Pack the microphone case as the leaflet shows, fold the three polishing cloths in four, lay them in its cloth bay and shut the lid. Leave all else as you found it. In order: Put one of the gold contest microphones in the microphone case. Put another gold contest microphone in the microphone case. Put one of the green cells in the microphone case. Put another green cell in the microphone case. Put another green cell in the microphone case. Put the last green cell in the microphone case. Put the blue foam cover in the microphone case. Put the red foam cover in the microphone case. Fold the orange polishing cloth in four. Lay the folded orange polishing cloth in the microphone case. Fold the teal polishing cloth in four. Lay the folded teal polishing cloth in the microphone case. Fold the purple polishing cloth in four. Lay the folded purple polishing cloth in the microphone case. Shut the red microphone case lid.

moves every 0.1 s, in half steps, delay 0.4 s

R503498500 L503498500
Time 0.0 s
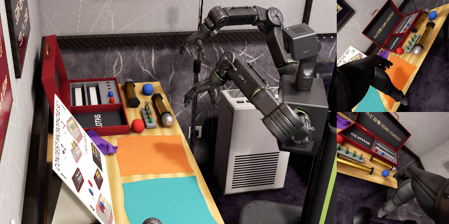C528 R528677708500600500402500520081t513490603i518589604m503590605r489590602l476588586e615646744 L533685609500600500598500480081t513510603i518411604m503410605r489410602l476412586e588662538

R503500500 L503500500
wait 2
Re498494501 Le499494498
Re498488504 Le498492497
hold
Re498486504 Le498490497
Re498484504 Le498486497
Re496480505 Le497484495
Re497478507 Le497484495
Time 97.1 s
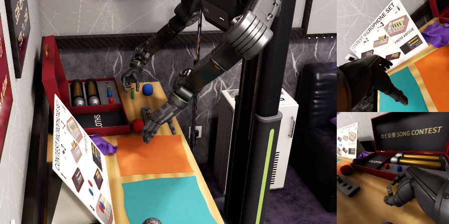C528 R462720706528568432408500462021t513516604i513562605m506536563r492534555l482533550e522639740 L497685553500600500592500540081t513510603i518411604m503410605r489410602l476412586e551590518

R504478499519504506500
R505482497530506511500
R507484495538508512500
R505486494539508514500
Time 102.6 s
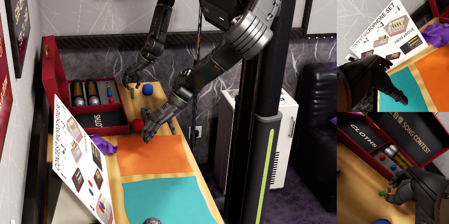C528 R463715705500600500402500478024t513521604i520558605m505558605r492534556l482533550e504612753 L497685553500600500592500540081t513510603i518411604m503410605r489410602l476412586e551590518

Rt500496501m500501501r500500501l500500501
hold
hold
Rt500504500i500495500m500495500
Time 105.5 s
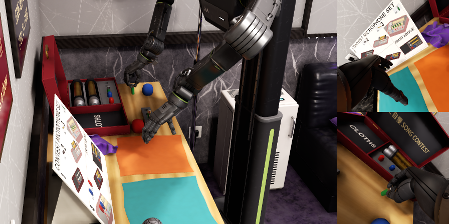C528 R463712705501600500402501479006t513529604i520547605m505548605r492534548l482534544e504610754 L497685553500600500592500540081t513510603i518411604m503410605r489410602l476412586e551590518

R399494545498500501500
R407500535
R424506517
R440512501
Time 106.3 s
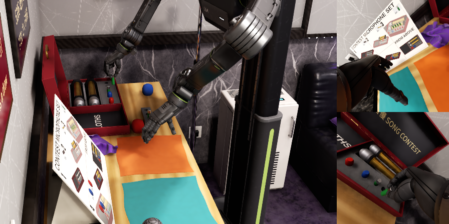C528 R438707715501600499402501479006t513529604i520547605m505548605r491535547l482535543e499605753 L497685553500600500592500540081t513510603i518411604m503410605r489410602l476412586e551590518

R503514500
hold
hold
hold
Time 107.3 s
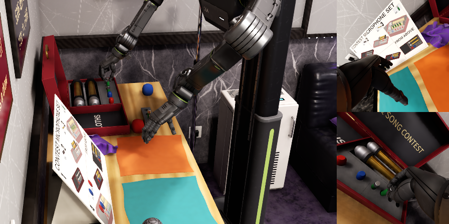C528 R434711715501600500402501479006t513529604i520547605m505548605r491535547l482535543e497612750 L497685553500600500592500540081t513510603i518411604m503410605r489410602l476412586e552590518

hold
hold
hold
hold
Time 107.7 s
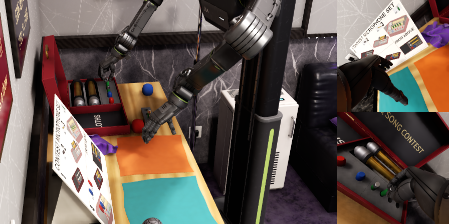C528 R434711714501600500402501479006t513529604i520547605m505548605r491535547l482535543e497612750 L497685553500600500592500540081t513510603i518411604m503410605r489410602l476412586e552590518

R504498499
hold
Rt500515495r500501500
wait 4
R500502500
hold
R503504500
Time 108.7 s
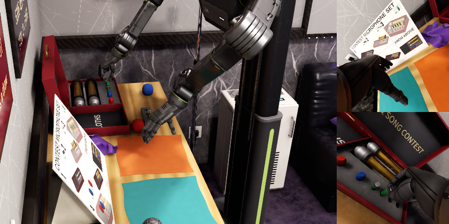C528 R434711714501600500402501479006t512529604i520547605m505548605r491536547l482535543e497612750 L497685553500600500592500540081t513510603i518411604m503410605r489410602l476412586e552590518

R504504499
R504504499
R502502499
hold
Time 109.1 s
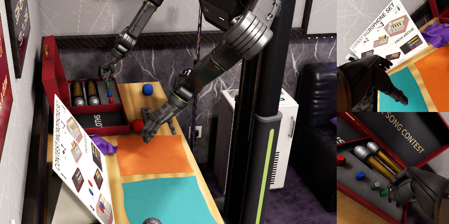C528 R434712714501600500402501479006t512529604i520547605m505548605r491536547l482535543e497612749 L497685553500600500592500540081t513510603i518411604m503410605r489410602l476412586e552590518

R503500500
hold
Rt502516494
hold
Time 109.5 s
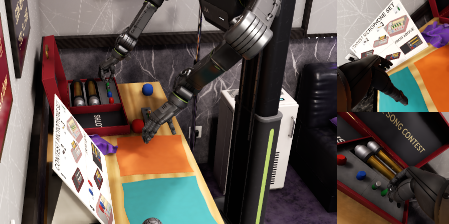C528 R434713714501600500402501479006t512529604i520547605m505548605r491536547l482535543e497613749 L497685553500600500592500540081t513510603i518411604m503410605r489410602l476412586e552590518

hold
R502502499
R502506499
R503510500
R503510500
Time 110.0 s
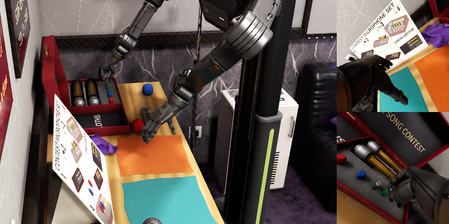C528 R434713714501600500402501479006t512529604i520547605m505548605r491536547l482535543e497613749 L497685553500600500592500540081t513510603i518411604m503410605r489410602l476412586e552590518

R503510500
R502510499
R502510499
R502508499
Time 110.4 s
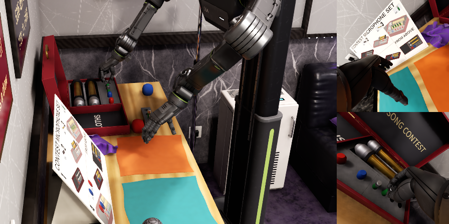C528 R434714714501600500402501479006t512529604i520547605m505548605r491536547l482535543e497614749 L497685553500600500592500540081t513510603i518411604m503410605r489410602l476412586e552590518

hold
R503502500
hold
hold
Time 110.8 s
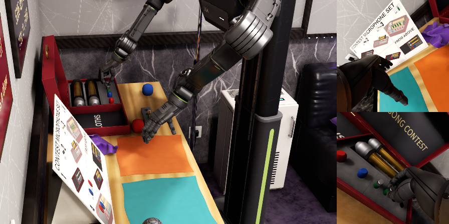C528 R434716714501600500402501479006t512529604i520547605m505548605r491536547l482535543e497616748 L497685553500600500592500540081t513510603i518411604m503410605r489410602l476412586e552590518

hold
Rt501508498i499496499m500496498
Rt500501500i500499500m500499500
Rt500499500i500501500m500501500
Rt500499500i500502500m500502500
Rt500498500i500502500m500502500
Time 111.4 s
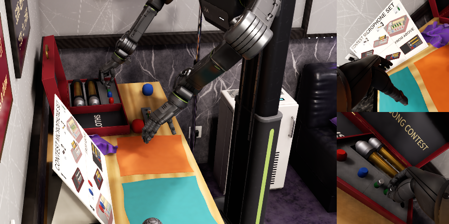C528 R434717714501600500402501479006t512529604i520547605m505548605r491536547l482535543e497617747 L497685553500600500592500540081t513510603i518411604m503410605r489410602l476412586e552590518

Rt500498500i500503500m500503500
Rt500491500i500510500m500509500r500500502l500499503
Rt500493500r500499503
Rr500498506l500498505
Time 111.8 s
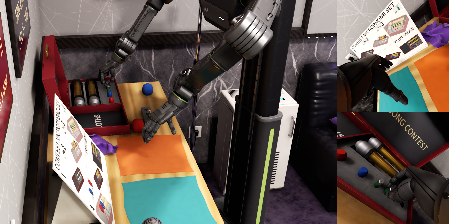C528 R434717714501600500402501479009t512527604i520549605m505550605r491536547l482535543e497617747 L497685553500600500592500540081t513510603i518411604m503410605r489410602l476412586e552590518

Rm501503500
Rr500500503l500500502
Rr500500502l501500501
Rr500500502l501500501
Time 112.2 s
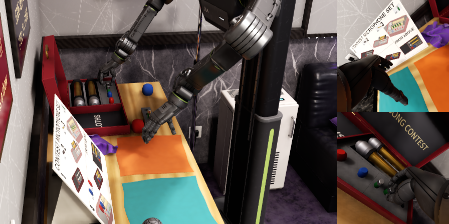C528 R434717714501600500402501479024t512521604i520557605m505557605r491535549l482534545e497617747 L497685553500600500592500540081t513510603i518411604m503410605r489410602l476412586e552590518

hold
R503490500l500500501
R504478499l500500501
R504466499
R503460498
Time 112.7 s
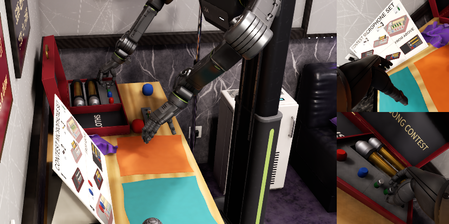C528 R434717714501600500402501479028t512519604i520559605m506560605r491534555l482533549e497617747 L497685553500600500592500540081t513510603i518411604m503410605r489410602l476412586e552590518

R503466498
hold
R503490500
hold
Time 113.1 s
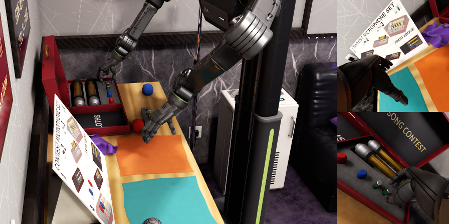C528 R434713714501600500402501479028t512519604i520559605m506560605r491534555l482533550e497614749 L497685553500600500592500540081t513510603i518411604m503410605r489410602l476412586e552590518

hold
hold
R530498466
R558498434e507508500
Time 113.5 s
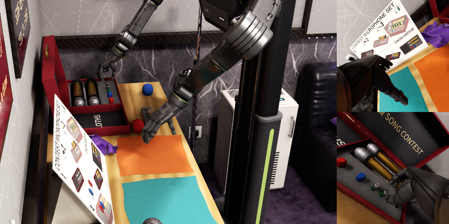C528 R434710714501600500402501479028t512519604i520559605m506560605r491534555l482533550e497611750 L497685553500600500592500540081t513510603i518411604m503410605r489410602l476412586e552590518

R580498409e508516497
R585496402
R586496400
R585498402
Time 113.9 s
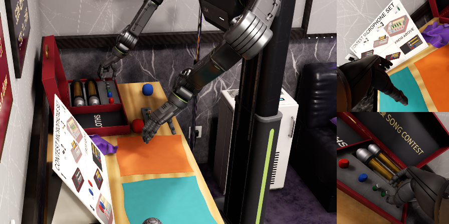C528 R436710711501600500402501479028t512519604i520559605m506560605r491534555l482533550e497611750 L497685553500600500592500540081t513510603i518411604m503410605r489410602l476412586e552590518

R584498404
R584498404
R585496402
R585496402
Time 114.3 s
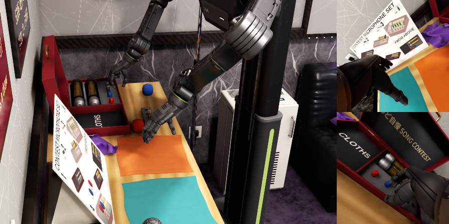C528 R450709694500600500402500479028t512519604i520559605m506560605r491534555l482533550e499614750 L497685553500600500592500540081t513510603i518411604m503410605r489410602l476412586e551590518

R585498402e519568454
R584498404
R578500410
R571504417t501500500i500499500m500499500
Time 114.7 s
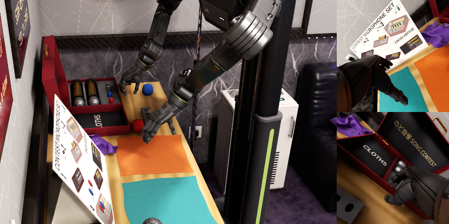C528 R465709677500600500402500479028t512519604i520559605m506560605r491534555l482533550e502624746 L497685553500600500592500540081t513510603i518411604m503410605r489410602l476412586e551590518

R554514442t501505499i499497499m500497499
R536522464t500502500i500498500m500498500
R520526483t500505499i500498499m500498499
R510526493t501509498i500495499m500495498r500500498l500500498
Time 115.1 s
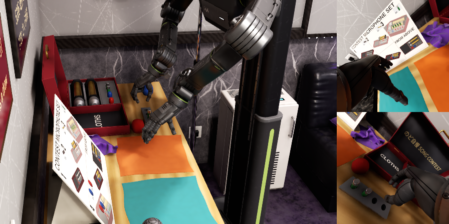C528 R478709660501600500402501479028t512519604i520559605m506560605r491534555l482533550e506636737 L497685553500600500592500540081t513510603i518411604m503410605r489410602l476412586e551590518

R504522499t500499500i500501500m499500500r500500501l501500500
R504520502t500496501i500502501m500501501r500500501
R503518500
R501516502l500500501
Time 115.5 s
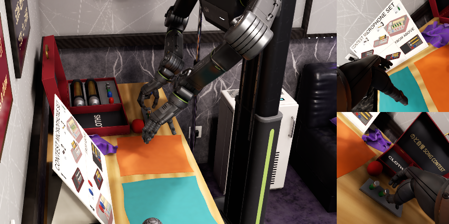C528 R484713653500600500402501479021t513523604i520556605m505557605r491534555l482533550e510644730 L497685553500600500592500540081t513510603i518411604m503410605r489410602l476412586e551590518

R501510502
hold
R501502502501500502500
hold
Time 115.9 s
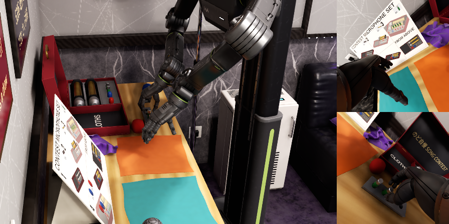C528 R485717653501600500402501479024t513521604i520558605m505557605r491534556l483533550e511645729 L497685553500600500592500540081t513510603i518411604m503410605r489410602l476412586e551590518

hold
Rt500503500i500497500m500497500
Rt500505500i500495500m500495500
Ri500495500m500495500
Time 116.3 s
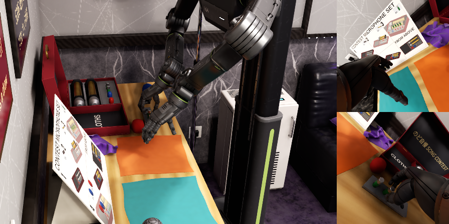C528 R485718653500600500402500478024t513521604i520558605m505557605r491534556l482533550e512645729 L497685553500600500592500540081t513510603i518411604m503410605r489410602l476412586e551590518

Rt500504500i500494500m500495500
Rt500504500i500494500m500495500
Rt500504500i500494500m500495500
Rt500504500i500494500m500495500
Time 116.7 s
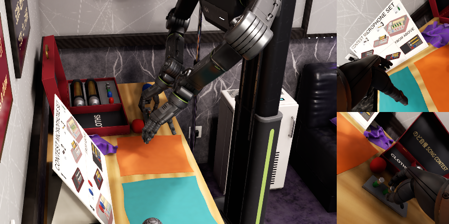C528 R485718653500600501402500478018t513524604i520554606m505554605r491534556l482533550e512645728 L497685553500600500592500540081t513510603i518411604m503410605r489410602l476412586e551590518

Rt500501499i500498499m500499499
Rt500508497i499496498m499496498r500500499l500500499
Rt501515494i498494497m499494496r500500497l500500498
Rt502519493i498492497m499492496l501500498
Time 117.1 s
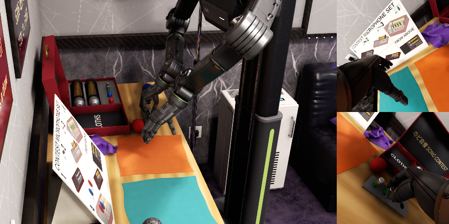C528 R485718653500600501402500478009t513527605i520548606m506549606r491534556l482533550e512645728 L497685553500600500592500540081t513510603i518411604m503410605r489410602l476412586e551590518

Rt502517494l501500498
Rr500500498l501501498
Rm500492496r500500498
Rr500500498l500500498
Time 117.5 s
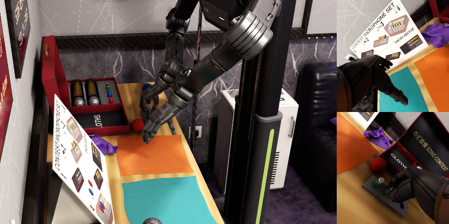C528 R485718653500600501402500478006t513529604i520547605m505548605r491534554l482533549e512645728 L497685553500600500592500540081t513510603i518411604m503410605r489410602l476412586e551590518

hold
Rr500500498l500500498
hold
hold
Ri498491496r500501498l500501498
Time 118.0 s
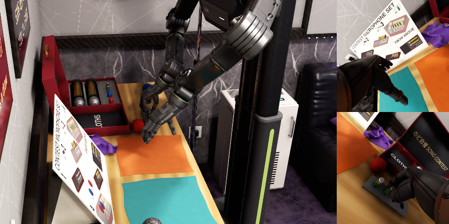C528 R485718653500600501402500478006t513529604i520547605m505548605r492534551l483534546e512645728 L497685553500600500592500540081t513510603i518411604m503410605r489410602l476412586e551590518

hold
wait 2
R501490502i497493497r500501499l500501500e491494504
R501480502
R501472502
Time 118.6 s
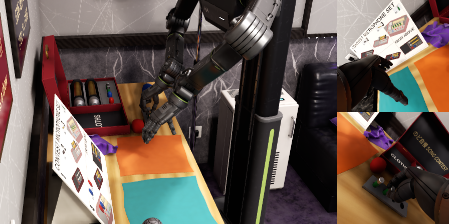C528 R485718653500600501402500478005t513529604i521546605m505548605r492534548l482534543e512645728 L497685553500600500592500540081t513510603i518411604m503410605r489410602l476412586e551590518

R500468503
R498460504
R496454508
R487456524
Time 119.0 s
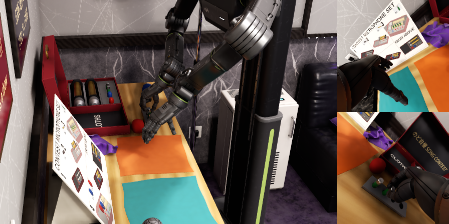C528 R485716653500600500402500479006t513529604i520547605m505548605r492535547l482535543e511645729 L497685553500600500592500540081t513510603i518411604m503410605r489410602l476412586e551590518

R474464543
R458476569
R447488592e471424563
R439496607e469410566
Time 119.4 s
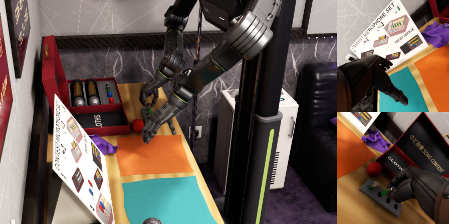C528 R484710653500600501402500479006t513529604i519547605m504548605r492536547l482535543e510643731 L497685553500600500592500540081t513510603i518411604m503410605r489410602l476412586e551590518

R437498611
R435498612
R436498610
R436498610
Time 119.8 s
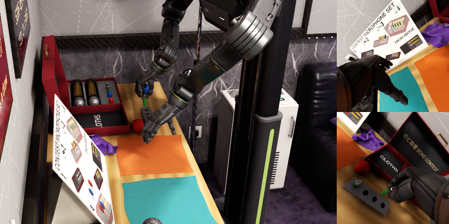C528 R478705664500600500402500478006t513529604i519547605m504548605r492536547l482535543e506634740 L497685553500600500592500540081t513510603i518411604m503410605r489410602l476412586e551590518

R436496610
R437496611
R436496610
R436498610
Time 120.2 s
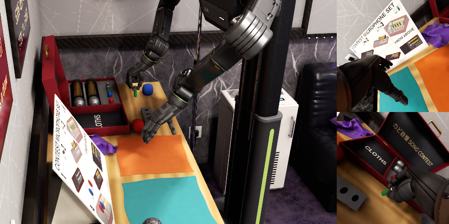C528 R467705683500600500402500478006t513529604i519547605m504548605r492536547l482535543e502618750 L497685553500600500592500540081t513510603i518411604m503410605r489410602l476412586e551590518

R436498607t501515494r500501499
R438500596
R438500579
R437506550
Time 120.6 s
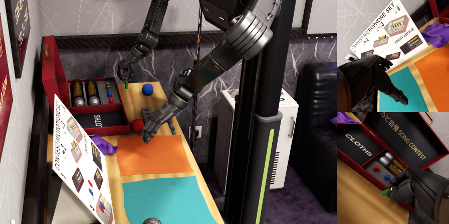C528 R455705703500600500402500478006t513529604i519547605m504548605r492536547l482535543e501606754 L497685553500600500592500540081t513510603i518411604m503410605r489410602l476412586e551590518

R437510523
R444512501
R455514495
R474516494
